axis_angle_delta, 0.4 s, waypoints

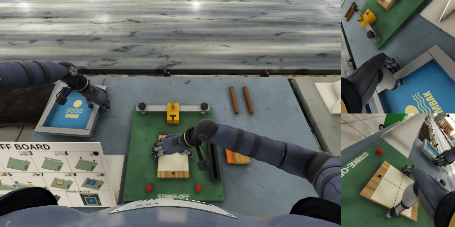R 308 -1 29, -5 -2 -100, -4 100 -1, 96, tips 15 -25 115, 21 119 116, 4 120 117, -13 120 114, -28 116 94. L 511 353 46, 3 34 -94, 7 94 34, 22, tips 14 -27 124, 20 -64 124, 4 -65 124, -13 -63 121, -28 -64 109. Base. Head 2 60. Camera 118 3 703, 50 2 -87, 3 -100 0

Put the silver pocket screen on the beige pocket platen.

right position: -0.1 -0.1 3.5; rotation: 0.59 -0.71 0.37 0.1; thumb: 0.0 0.0 0.0; index: 0.0 0.0 0.0; middle: 0.0 -0.1 0.0; ring: 0.0 0.0 0.0; little: 0.0 0.0 0.0
left position: 0.0 0.0 0.2; rotation: 1.00 -0.09 0.00 1.0; gripper: 0.7; thumb: 0.1 -3.0 -1.2; index: 0.0 1.4 -0.4; middle: 0.0 0.6 -0.2; ring: 0.0 0.3 -0.1; little: 0.0 0.0 0.0
head: -0.2 -0.1
